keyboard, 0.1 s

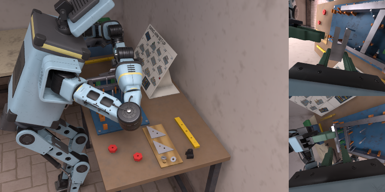R -123 808 1340, -23 71 67, 24 70 -67, 25. L -100 846 1398, 23 70 -67, -24 71 66, 39. Base. Camera 1036, 1 60 80, 100 -2 0

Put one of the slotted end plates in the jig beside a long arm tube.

L> x10 B -3 -10 0.0
